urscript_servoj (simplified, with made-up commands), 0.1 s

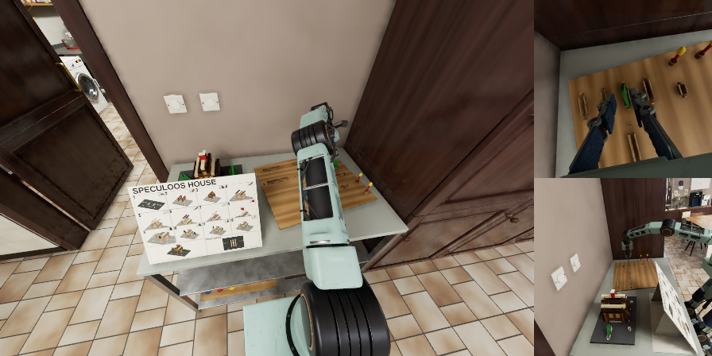R joints 6 68 -33 44 4 58 62, 700 -350 128, 8 -49 -87, -99 -16 0, 28. Torso joints 354. Base. Camera 0 123 693, 71 -11 -70, -16 -99 0
servoj([0.1115, 1.1866, -0.5808, 0.7692, 0.0784, 1.0085, 1.0869])
rq_move(204)
set_torso([0.354])
set_base([0.000, 0.000, 0.0000])

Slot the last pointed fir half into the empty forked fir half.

servoj([0.1317, 1.2182, -0.5728, 0.7591, 0.0826, 0.9722, 1.0820])
set_base([0.000, 0.000, -0.0001])
